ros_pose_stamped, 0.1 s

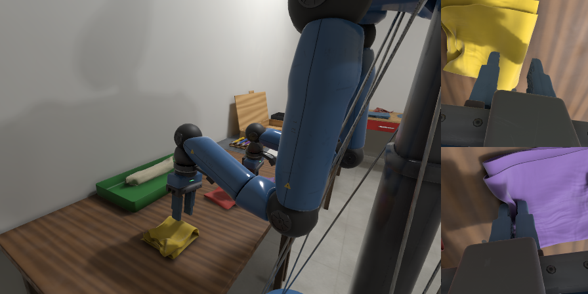R 335 -179 15, 0 -13 -99, 2 -99 13, 9. L 388 194 57, 0 12 -99, -9 -99 -12, 36. Base. Camera -2 626 456, 50 -80 -32, -84 -54 4
right_pose: {position: {x: 0.3347, y: -0.1794, z: 0.0146}, orientation: {x: 0.998, y: 0.008, z: 0.002, w: 0.063}}
right_gripper: {position: 0.0090}
left_pose: {position: {x: 0.3878, y: 0.1940, z: 0.0569}, orientation: {x: -0.997, y: 0.043, z: 0.003, w: 0.060}}
left_gripper: {position: 0.0356}
base: {forward: 0.0000, left: 0.0000, turn_left: 0.000}

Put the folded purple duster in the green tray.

right_pose: {position: {x: 0.3340, y: -0.1799, z: 0.0114}, orientation: {x: 0.998, y: 0.009, z: -0.002, w: 0.061}}
right_gripper: {position: 0.0044}
left_pose: {position: {x: 0.3879, y: 0.1937, z: 0.0569}, orientation: {x: -0.997, y: 0.043, z: 0.004, w: 0.060}}
base: {forward: 0.0001, left: 0.0000, turn_left: 0.000}
